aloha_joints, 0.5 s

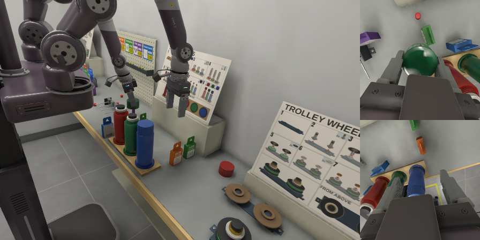R joints 19 36 -2 121 0 26 -12, 395 -298 272, -1 0 -100, -14 -99 0, 78. L joints -24 11 68 83 -9 3 10, 400 44 177, 25 -11 -96, -39 -92 1, 63. Torso joints 860. Base. Camera -94 -822 598, 63 63 -46, 74 -66 10
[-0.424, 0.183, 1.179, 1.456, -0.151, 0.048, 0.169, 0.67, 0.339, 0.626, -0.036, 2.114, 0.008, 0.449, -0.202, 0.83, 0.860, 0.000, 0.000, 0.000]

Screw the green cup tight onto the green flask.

[-0.409, 0.218, 1.116, 1.517, -0.119, 0.011, 0.123, 0.56, 0.320, 0.616, -0.036, 2.124, -0.002, 0.447, -0.173, 0.83, 0.860, 0.001, -0.084, -0.003]
